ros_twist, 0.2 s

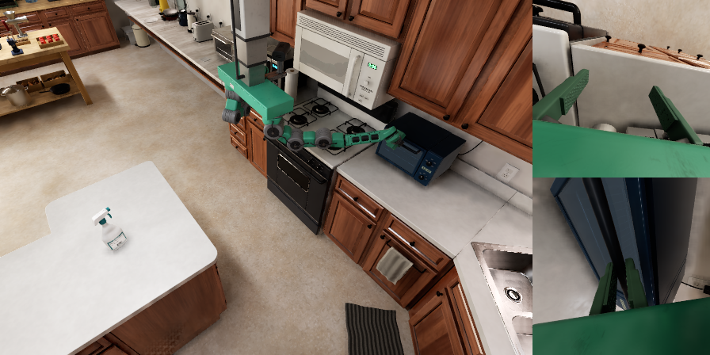R 697 -656 225, 75 5 -66, 66 5 75, 15. L 361 462 113, 0 0 -100, 0 100 0, 104. Base. Camera -794 -1382 1394, 38 58 -72, 84 -54 0

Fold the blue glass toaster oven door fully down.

right_twist: {linear: {x: -0.046, y: -0.004, z: -0.004}, angular: {x: -0.01, y: -0.03, z: 0.02}}
right_gripper: {position: 0.008}
left_twist: {linear: {x: 0.000, y: 0.000, z: 0.000}, angular: {x: 0.00, y: 0.00, z: 0.00}}
left_gripper: {position: 0.104}
cmd_vel: {linear: {x: 0.002, y: -0.001}, angular: {z: 0.00}}
